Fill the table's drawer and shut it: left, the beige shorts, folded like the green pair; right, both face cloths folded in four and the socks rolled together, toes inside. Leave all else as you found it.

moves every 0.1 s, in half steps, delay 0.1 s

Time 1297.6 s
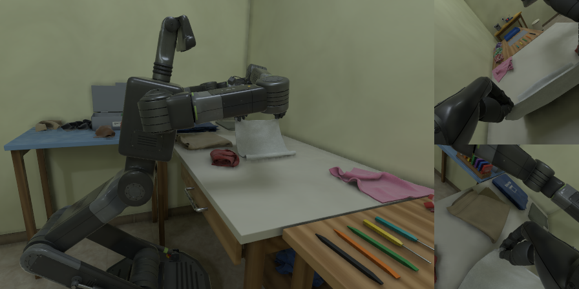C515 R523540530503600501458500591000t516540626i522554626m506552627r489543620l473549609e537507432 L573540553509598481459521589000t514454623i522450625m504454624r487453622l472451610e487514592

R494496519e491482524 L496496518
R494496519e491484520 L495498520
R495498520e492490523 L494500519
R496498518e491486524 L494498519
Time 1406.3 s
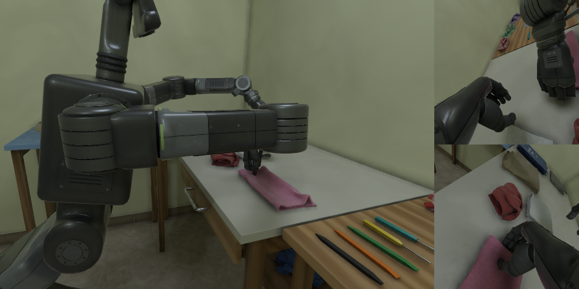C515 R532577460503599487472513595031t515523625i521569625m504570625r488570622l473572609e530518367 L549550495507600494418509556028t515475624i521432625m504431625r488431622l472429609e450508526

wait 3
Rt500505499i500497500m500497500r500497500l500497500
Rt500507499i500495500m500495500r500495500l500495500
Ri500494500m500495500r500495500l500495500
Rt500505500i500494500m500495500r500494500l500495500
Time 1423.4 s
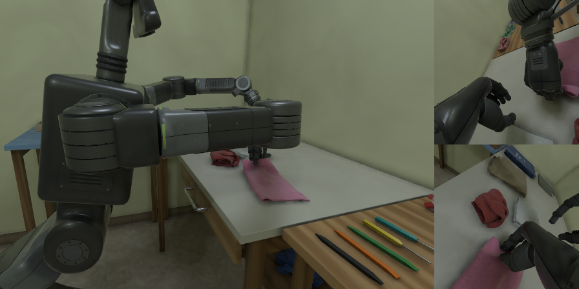C515 R535571469501600494477507597001t514536624i521552626m505552626r488547622l472549609e528518373 L549550495507600494418509556028t515475624i521432625m504431625r488431622l472429609e450508526

R498514504498500499500
R499512502496500498500
R498508499
hold
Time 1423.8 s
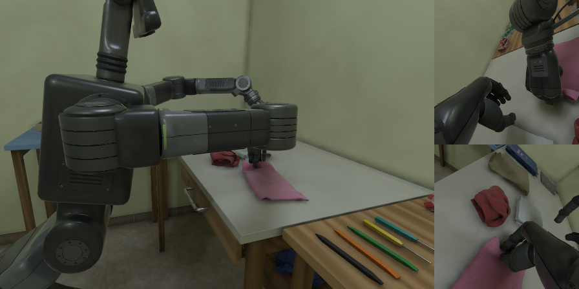C515 R535575470501600492477509597001t514536624i521552626m505552626r488547622l472549609e527519375 L549550495507600494418509556028t515475624i521432625m504431625r488431622l472429609e450508526

R499498497
hold
hold
R498498499
R497498501t504526490i498484493m500493496r499503500l500503501
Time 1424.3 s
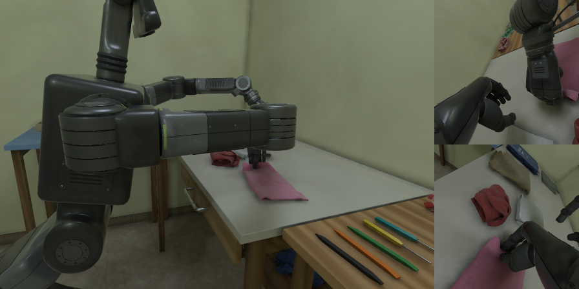C515 R535575470502600491477509597001t514536624i521552626m505552626r488547622l472549609e527519375 L549550495507600494418509556028t515475624i521432625m504431625r488431622l472429609e450508526

R497498503t502509497i500498498m499503498r499511501l499509501
R498498504t502495500i501508500m500510499r500514501l500516500
R498498504t502491501i503507498m500511499r500515500
R499496502t501490501i501511498m501512500r501510499l501507499
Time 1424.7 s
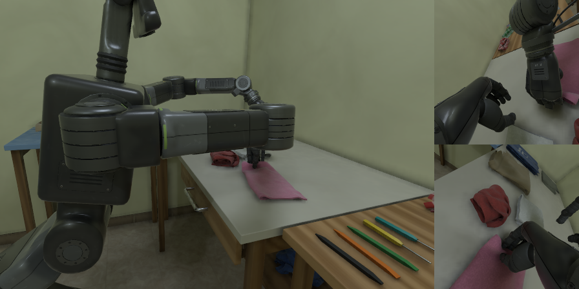C515 R535575471502600491477509597010t515534624i521559626m504559625r487559622l472561610e526520376 L549550495507600494418509556028t515475624i521432625m504431625r488431622l472429609e450508526

R497496501m500506501l501505500
R497496503t500498500i500504500m500502500
R497498503t500501500m500499500l500503500
R499496502i500498501
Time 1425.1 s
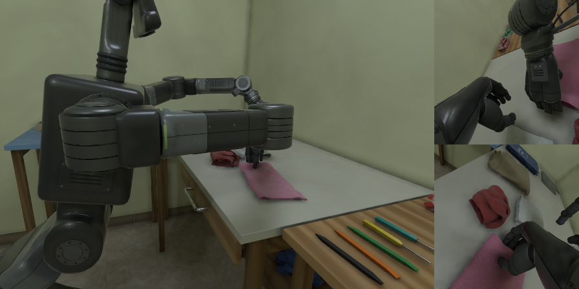C515 R534575472502600491477509597025t515527624i521567625m504567625r488566621l473567610e526520377 L549550495507600494418509556028t515475624i521432625m504431625r488431622l472429609e450508526

R500490500
R498482499
R498470495
R499462493
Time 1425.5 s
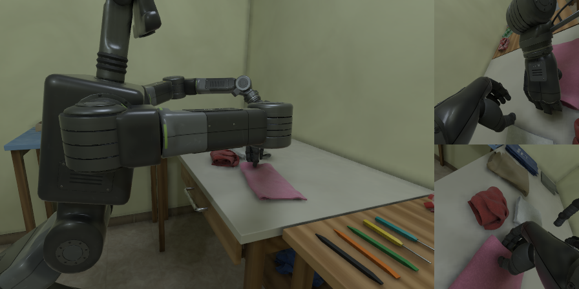C515 R534573473502600491477509597023t515528624i521566626m504566625r488566621l472568609e525519378 L549550495507600494418509556028t515475624i521432625m504431625r488431622l472429609e450508526

R501454487e501474492
R503456484e502472490
R502468486
hold
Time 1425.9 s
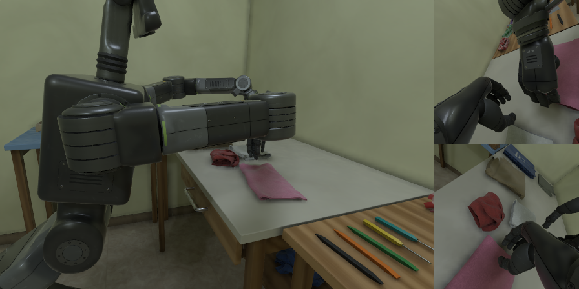C515 R535565470502600491477509597023t515528624i521566626m504566625r488566621l472568609e526514376 L549550495507600494418509556028t515475624i521432625m504431625r488431622l472429609e450508526

hold
hold
R503490484502506501500t500499500i500501500m500501500r500501500l500501500
R509482471503514499500
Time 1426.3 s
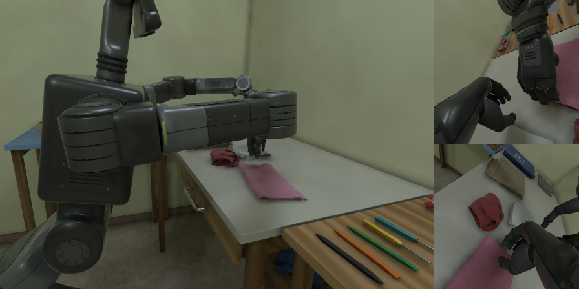C515 R535564470502600491477509597023t515528624i521566626m504566625r488566621l472568609e526513376 L549550495507600494418509556028t515475624i521432625m504431625r488431622l472429609e450508526

R512478464503518499500
R512478464502518501500
R513480462502518501500
R512482464503518499500
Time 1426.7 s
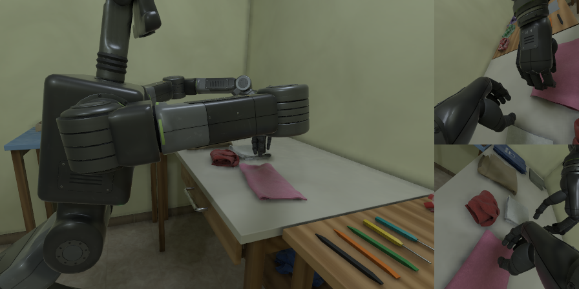C515 R538560463501600493489507599025t515527624i521567626m504567625r488567621l472569609e529510367 L549550495507600494418509556028t515475624i521432625m504431625r488431622l472429609e450508526

R513484462503518499500
R514486460502516501500e505482460
R514490460502516501500
R512492459502518501500
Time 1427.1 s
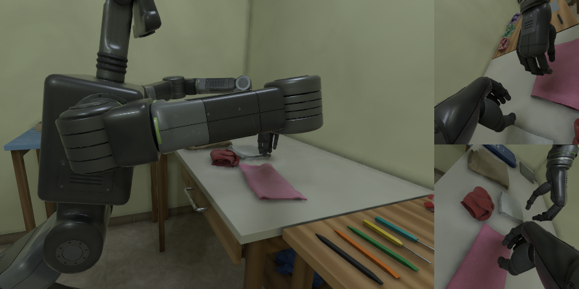C515 R541558456500600494502506600025t515527624i521567626m504567625r488567621l472569609e531506358 L549550495507600494418509556028t515475624i521432625m504431625r488431622l472429609e450508526

R512494459503524499500
R515496458503528499500
R515498456503530499500
R515498456501530498500
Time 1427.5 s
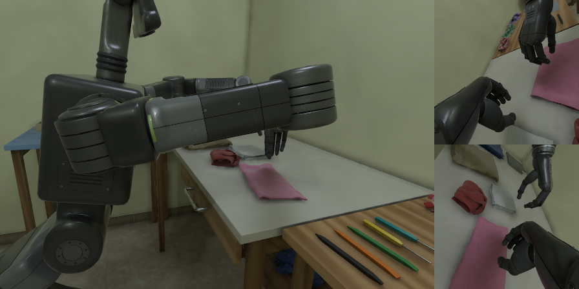C515 R544557448500600496519504598025t515527624i521567626m504567625r488567621l472569609e531503349 L549550495507600494418509556028t515475624i521432625m504431625r488431622l472429609e450508526

R514498456501532498500e493472466
R514496456503532499500e493476466
R514498456502530501500e493478468
R516498455502530501500e493482468
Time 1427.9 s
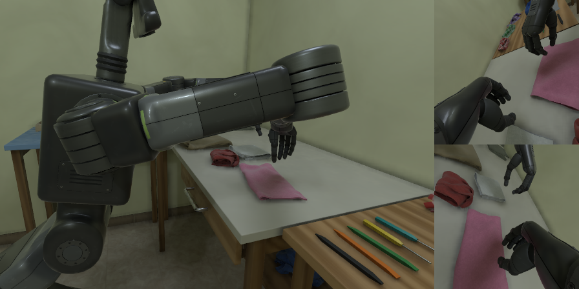C515 R547557439500600498541502591025t515527624i521567626m504567625r488567621l472569609e530498341 L548550495507600494418509556028t515475624i521432625m504431625r488431622l472429609e450508526

R517498453501530498500
R515498452501530498500
R514498454501532498500
R517496453501532498500
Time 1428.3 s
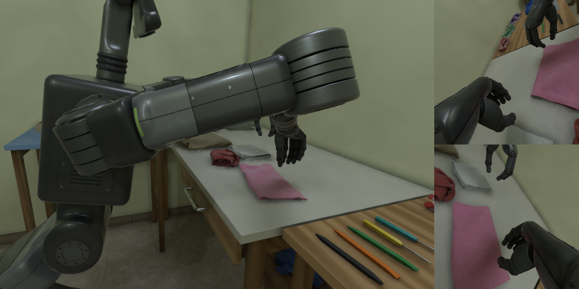C515 R551557430500600499560501580025t515527624i521567626m504567625r488567621l472569609e528495334 L549550495507600494418509556028t515475624i521432625m504431625r488431622l472429609e450508526

R518498451501530498500
R514498454503528499500
R510498469502518501500
hold
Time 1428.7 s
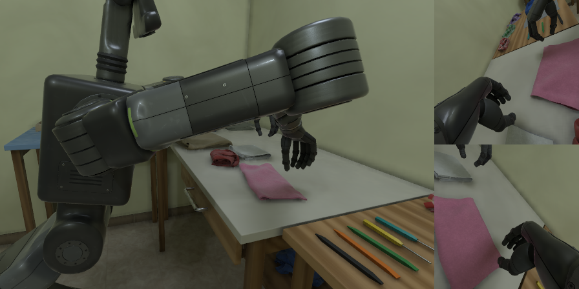C515 R555557421500600501575499566025t515527624i521567626m504567625r488567621l472569609e527493327 L549550495507600494418509556028t515475624i521432625m504431625r488431622l472429609e450508526

hold
L498498499
R498498499500502500500i500499500 L499498497t500498500i500501500m500502500r500502500l500502500
R502502496500506500500 L500500485502490501500t500497500m500501500
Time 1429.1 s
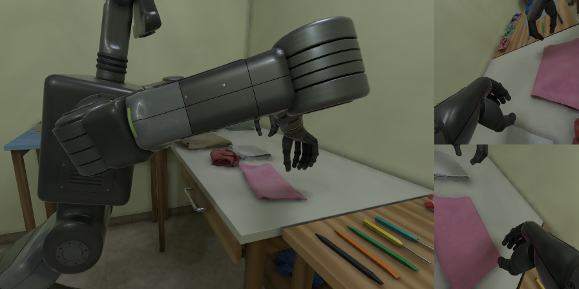C515 R555557420500600500576500565025t515527624i521567626m504567625r488567621l472569609e527493326 L549550495507600494418509556028t515474624i521432625m504431625r488431622l472429609e450508526

R506506496497510501500 L504502471503480503500t501488497i500505499m500503499
R508508497497514501500e501492518 L508504464503476503500t500499500i500499500m501500500
R510508498499516502500 L509506465503476503500t500492498i500504499m500503499
R510508498499514502500 L508510468503476503500t499506502i500499501m500500501
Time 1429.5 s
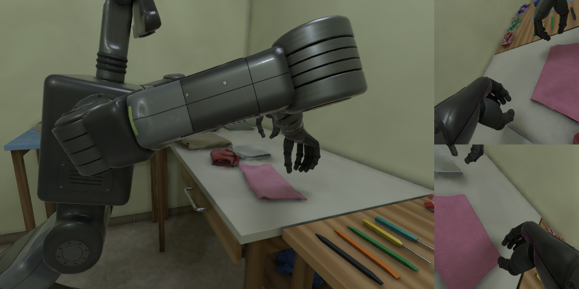C515 R557559420499600499581501559024t515527624i521566626m504567625r488567621l472569609e527493328 L550551490505600497411506545020t516468623i521434625m504433625r488433622l472431609e451506525

R510512498498514504500 L508512468502476505500t500499500i500501500m499500500
R507512499498514504500 L507514470502476505500t500506502i500499501m500499501
R507512499497514501500 L507512470503476503500
R508510497497514501500 L504514471503476503500e522478486
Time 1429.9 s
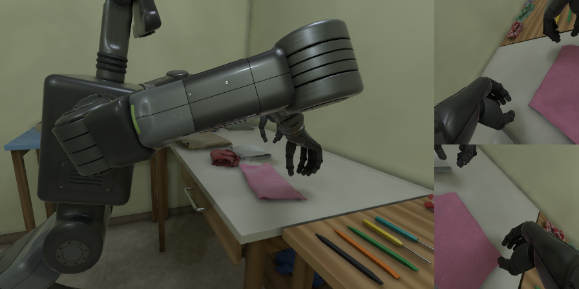C515 R559561420496600498587504550024t515527624i521566626m504567625r488567621l472569609e528493331 L552554485502600499404502529022t515470624i521434625m504433625r488433622l472431609e455503523

R508510497499514502500 L505516474503476503500t500501500e526480481
R510512498499514502500 L506518472502478505500e526484481
R511514500499512502500 L505522474501482507500
R511514500499510502500 L505526474499482506500
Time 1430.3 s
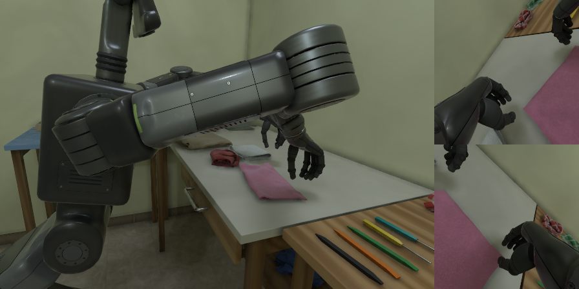C515 R561564420495600497591506541024t515527624i521566626m504567625r488567621l472569609e528494334 L553558479499600500401499513024t515472625i521434625m504433625r488433622l472431609e459499519

R510516498499510502500 L505530474500482504500
R510516498499512502500 L504530476502482505500
R507516499499512502500 L504530477501482507500
R507516499499510502500 L504528482499482506500
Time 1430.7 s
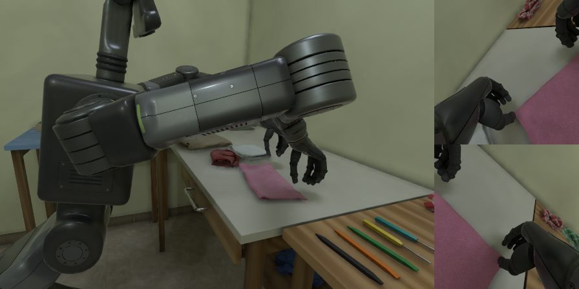C515 R563568420493600497594508534024t515527624i521566626m504567625r488567621l472569609e529496337 L554565475494600500400494500024t515472625i521434625m504433625r488433622l472431609e465498516

R504516500499510502500 L502526486500484504500
R500514500 L501524492501490503500
R498514499 L500522496e514500489
R499514497 L500518496e510500492
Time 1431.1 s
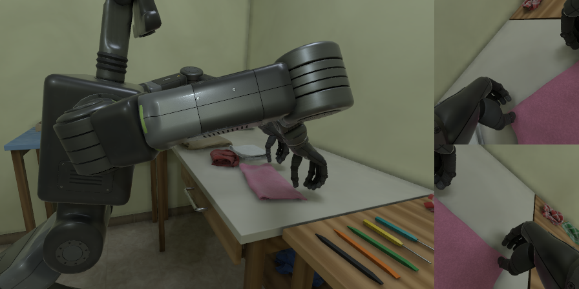C515 R564571421492600497596509528024t515527624i521566626m504567625r488567621l472569609e530498339 L555571472491600499401491491024t515472625i521434625m504433625r488433622l472431609e470500513

R499514497 L500514496e506504496
R499514497 L497516497e507514499
R498510499 L499512497
R498506499 L498508499
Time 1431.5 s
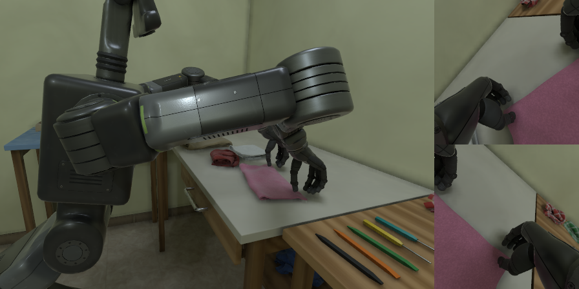C515 R564575420492600497595509528024t515527624i521566626m504567625r488567621l472569609e530499340 L555574472491600499401491491024t515472625i521434625m504433625r488433622l472431609e471500512

R498502499 L498502499
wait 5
L499496497
hold
hold
hold
R496500498 L498500499
R496502498 L498504499
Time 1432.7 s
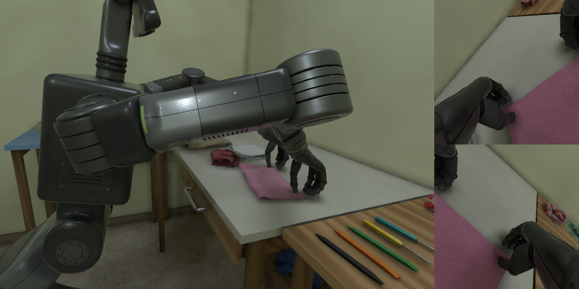C515 R564575420492600497595509528024t515527624i521566626m504567625r488567621l472569609e531500340 L555575472491600499401491491024t515472625i521434625m504433625r488433622l472431609e471501512

R496504498 L498508499
R499504497 L499508497
R496502498 L499506497
hold
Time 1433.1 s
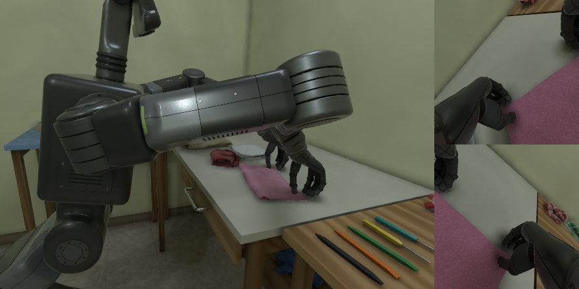C515 R564576420492600497595509528024t515527624i521566626m504567625r488567621l472569609e531501340 L555577472491600499401491491024t515473625i521434625m504433625r488433622l472431609e472502512

R498500499
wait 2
R499500497
Rt500501500 L496502498
R499502497 Lt500500499
hold
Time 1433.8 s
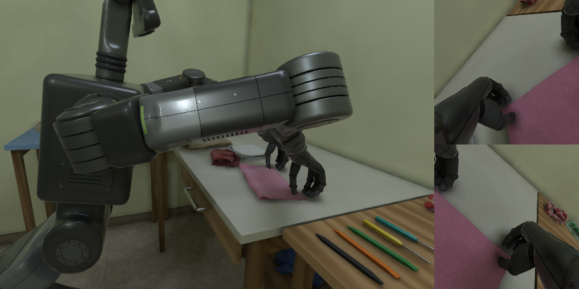C515 R564577420492600497595509528024t515527624i521566626m504567625r488567621l472569609e531501340 L555577472491600499401491491024t515473625i521434625m504433625r488433622l472431609e472502512

L498502499
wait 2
Lt500499501
R498500499499500502500 L499502497501500503500
R500502500498500505500 L499502497499500506500
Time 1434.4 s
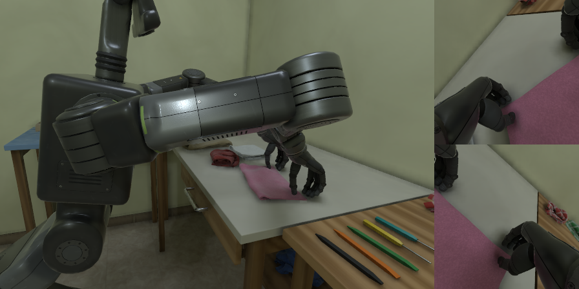C515 R564577420492600497595509528024t515527624i521566626m504567625r488567621l472569609e531501340 L555577472491600499401491491024t515473624i521434625m504433625r488433622l472431609e472502512

R500502500499500508500 L498504499499500508500
R501502498499500506500i500501500 L500504500499500506500
Lt501500500
R496502498499500502500 Li500499500
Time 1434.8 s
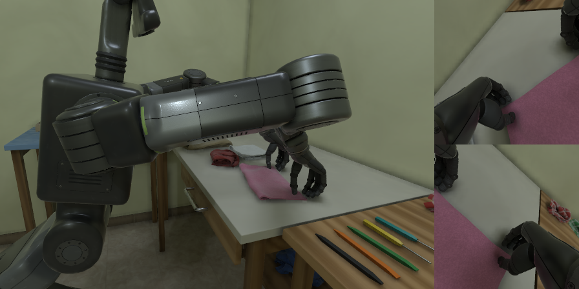C515 R564577420487599496595513528024t515527624i521565625m504567625r488567621l472569609e531501341 L555577472487599499401487491024t515473625i521435625m504433625r488433622l472431609e473502511

R496500498
hold
R498502499i500501500 Li500498500
L496502498
hold
Ri499502500 Li499498501
Rt500503500i500499500m500498500r500498500l500497500 Lt501497500i500500501m500503500r500503500l500503500
Rt500505500i500496500m500496500r500496500l500495500 Lt501495500i500504500m500505500r500505500l500505500
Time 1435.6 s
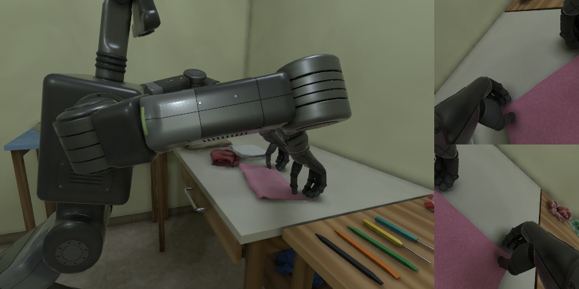C515 R564577420487599496595514528024t515528624i521566625m504567625r488567621l472569609e531502341 L555577472487599499401487491024t515473624i521434625m504433625r488433622l472431609e473502511

Rm500496500r500496500l500495500 Lt500495500i500505500m500505500r500506500l501505500
Rt500505500i500496500m500495500r500496500l500495500 Lt500494500i500506500m500505500r500506500l501505500
Rt500505500i500496500m500495500r500496500l500495500 Lt500494500i500505500m500505500r500506500l500505500
Rt500505500i500496500m500495500r500496500l500495500 Lt500493500i500506500m500505500r500506500l500505500
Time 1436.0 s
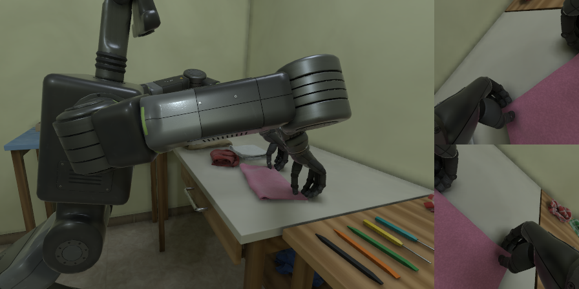C515 R564577420486599496595514528016t515531625i521562625m504562625r488563621l472563609e531502341 L555577471486599499401486491016t515470625i521439626m504439626r488440622l473437609e473502511

Rt500506499i500496500m500495500r500496500l500494500 Lt500493499i500506500m500506500r500506500l500505500
R498502499499500502500t500507499i500496500m500495500r500496500l500494500 L497504501501500503500t500492499i500506500m500506500r500506500l500505500
R496502498t500507499i500495500m500495500r500496500l501494500 L496504500500500504500t501497499i500506500m500506500r500506500l500505500
R495502498498500504500t500502500i500495500m500494500r500496500l501494500 L494504499500500504500i500507499m500506499r500506499l500505500
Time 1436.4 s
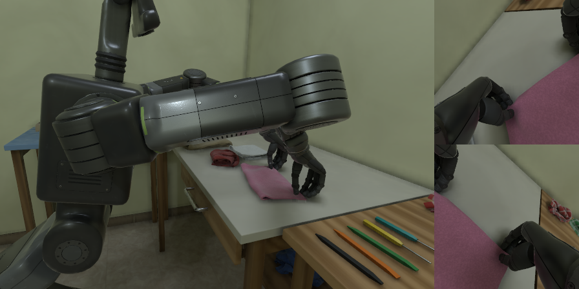C515 R563577420486599495595515528007t515535625i521557625m504556626r488558621l472556609e531502341 L555577471486599499401486491005t515465625i521445626m504446626r488447622l472443609e474502510

R495502498498500504500i500494500m500494500r500495500l500495500 L494504499500500504500t500496499l500505500
R495502498498500505500i500494499m500494499r500495500 L492502499499500506500t501483495i499508497m500504497l500505500
R493500497498500505500i500493498m500494499r500495500 L492502499499500506500t503471489i498513494m501507496r500501500
R492502499t500510497m500497498r500495500 L492504499500500504500t504463483i498518491m501510495
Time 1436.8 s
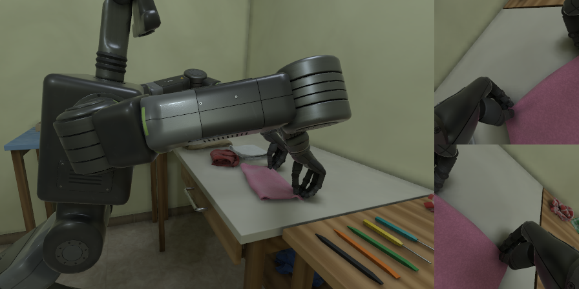C515 R563577420483598494594518528001t516536625i521552626m504551626r488552622l472550609e531502341 L554577471482598499402482491001t515465625i521449626m504449626r488453621l472449609e474502510

R492502499500500504500t501523492i499490496m501494497 L492504499500500504500m501510495
R493502497500500504500t503534485i498485493m501492495 L492504499500500504500
R495500498498500504500t504531484i498484492m501492495 L492504499499500506500
R496498498498500504500i498484492 Li498520491
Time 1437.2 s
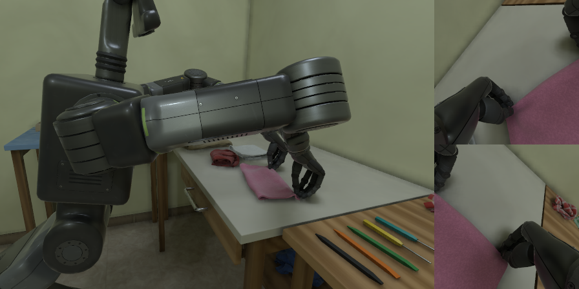C515 R562577420480598494594521528000t514544623i521549625m505548625r488547622l472549609e531502341 L553577471479598498403479491000t515462625i521448626m504448626r488453621l472451609e474502510

R498500499
R498502499t505525487
hold
Lm501511494
hold
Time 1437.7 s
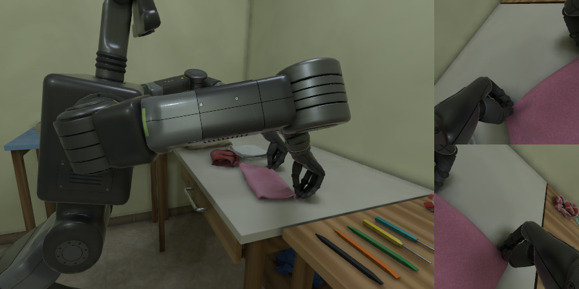C515 R561577420478597493593523527000t514546622i521551625m506549625r488547622l472549609e531502341 L553577471478597498403478491000t515462625i521448626m504448626r488453621l472451609e474502510

hold
R498494499
R498488499501500498500
R496480498502500495500
R496476500502500490500
R496482498501500492500
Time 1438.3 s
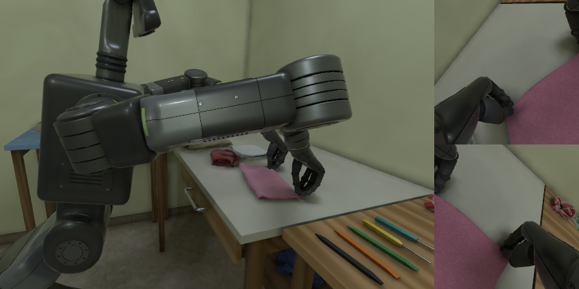C515 R561575420481598494594520528000t514546622i521551626m506549625r488547622l472549609e531501340 L553577471478597498403478491000t515462625i521448626m504448626r488453621l472451609e474502510

R498492499
hold
hold
Rm499493496r500504500l501504500
Rt505524488l500504500
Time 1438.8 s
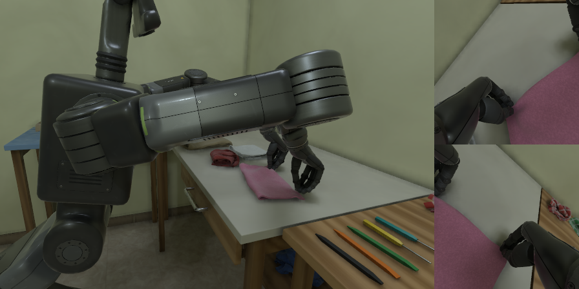C515 R561574420483598494594518528000t514547622i521551626m505549625r488547622l472549609e531500340 L553577471478597498403478491000t515462625i521448626m504448626r488453621l472451609e474502510

Rt503513493i499491495m499500498r499508501l500505500
Rt502492501i500507500m500512500r500510500l499510500
Rt502478503i501517500m500517502r500518500l500514500
Rt501477503m500518502l500512500
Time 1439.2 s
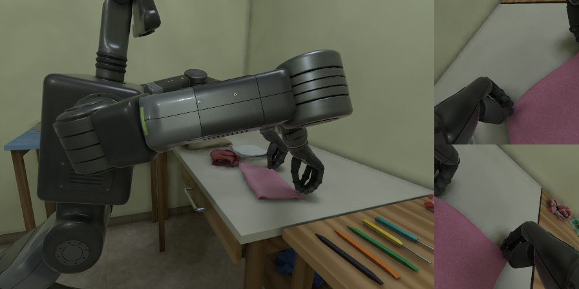C515 R561574420483598494594518528000t514544622i521555625m504556625r487558622l472559609e531500340 L553577471478597498403478491000t515462625i521448626m504448626r488453621l472451609e474502510

Ri500512500m500511500l500508500
Ri499505500r500503500l500507500
hold
Rr500501500
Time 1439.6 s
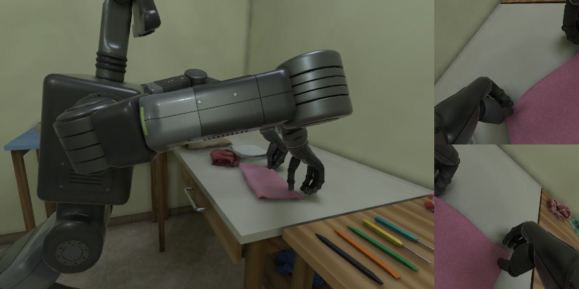C515 R561574420483598494594518528031t515524624i521570625m504570625r488570622l472571609e531500340 L553577471478597498403478491000t515462625i521448626m504448626r488453621l472451609e474502510

hold
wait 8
R498502499502500496500t500503500i500499500m500499500r500498500l501498500
R498504499502500495500t501507499i500497500m500498500
R498506499502500495500t500502500i500499500m500499500
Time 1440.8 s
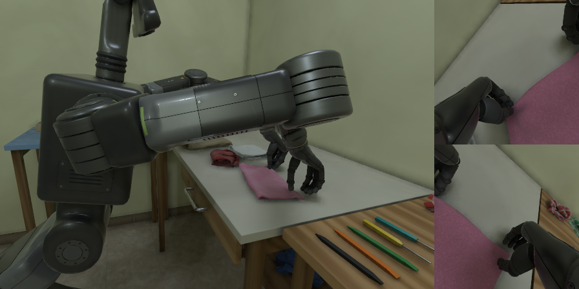C515 R561574420485599495595516528029t515525624i521569625m504570625r488570622l472572609e531500340 L553577471478597498403478491000t515462625i521448626m504448626r488453621l472451609e474502510

R498506499502500495500t500499500m500499500
R497508501502500495500
R497506501502500495500
hold
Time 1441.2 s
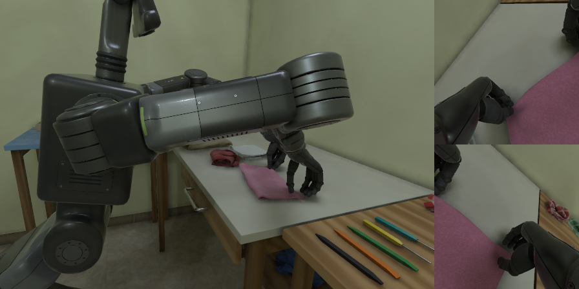C515 R561576420488599497595512528028t515526624i521568625m504569625r488569622l473571609e531501339 L553577471478597498403478491000t515462625i521448626m504448626r488453621l472451609e474502510

hold
hold
R498500499
R498504499
R498506499
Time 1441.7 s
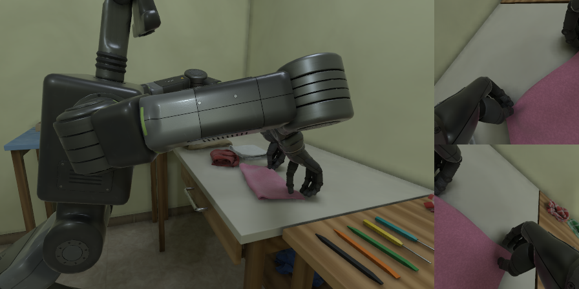C515 R561576420489599497595511528028t515526624i521569625m504568625r488569622l473571609e531501339 L553577471478597498403478491000t515462625i521448626m504448626r488453621l472451609e474502510

R498504499
R498502499t500499500
hold
R498504499
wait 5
Rt501500501
hold
hold
Ri501501501
hold
Rt500507499i500496500m500495500r500495500l500495500
